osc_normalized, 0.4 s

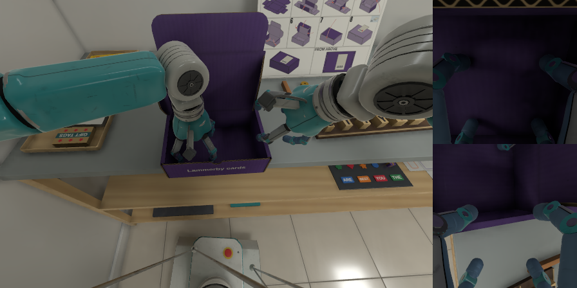R 393 -109 911, 44 31 -85, 75 -64 16, 76, tips 0 -45 123, 46 0 123, 0 44 123, -45 0 123. L 389 67 815, 1 0 -100, -78 63 -1, 94, tips 0 54 123, 54 0 123, 0 -54 123, -54 0 123. Base. Head 3 56. Camera 145 3 1184, 57 2 -82, 4 -100 0

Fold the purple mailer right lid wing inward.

[-0.061, -0.102, 0.039, -0.017, 0.080, 0.000, -0.40, 0.000, -0.046, -0.005, 0.051, 0.000, -0.006, 0.000, 0.049, 0.001, -0.052, 0.000, 0.001, 0.000, 0.000, 0.000, 0.000, 0.000, 0.000, -0.49, 0.000, 0.000, 0.000, 0.005, 0.000, -0.010, 0.000, 0.000, 0.000, 0.001, 0.000, -0.008, 0.000, 0.000, 0.000, 0.000, 0.000]
